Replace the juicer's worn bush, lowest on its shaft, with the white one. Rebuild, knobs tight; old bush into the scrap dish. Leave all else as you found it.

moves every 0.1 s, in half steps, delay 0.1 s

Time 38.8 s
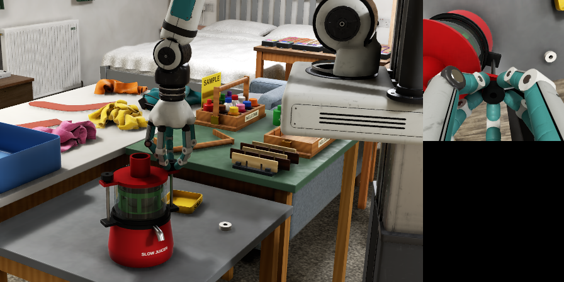C519 R481631592500600501599500486026t500479647i519494648m512517647r487517647l480493648e518474579

R502500502500472500500t500521489i473509482m485479483r516478483l527510482
R502498502500440500500t500522487i471509479m483477481r517476480l529510479
R504498500500410500500i472509480l528510480
R504496502500398500500t500520488m484478482
R504496502500394500500r516476481l528508481
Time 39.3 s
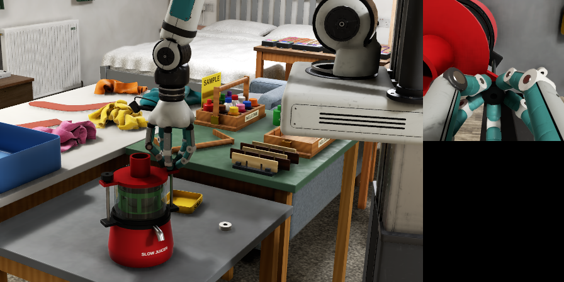C519 R481631592500600500596500528021t500482646i518494646m511516645r489516646l482495646e517474580

R504496502500394500500
R504496502500394500500
R502496502500394500500
R502496502500394500500
R502496502500394500500
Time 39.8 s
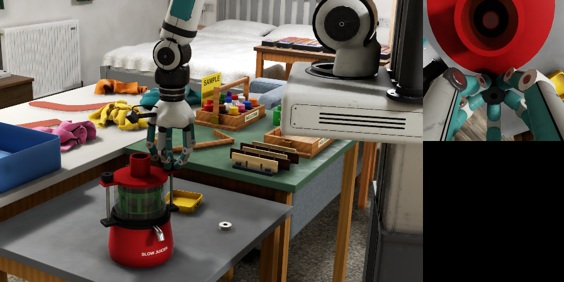C519 R481631591500600500531500595021t500482646i518494646m512515645r489516646l482495646e518474580

R502496502500394500500
R502496502500394500500
R502496502500394500500
R502496502500392502500t500521487i473510481m483479483r516476482
R502494502500392502500
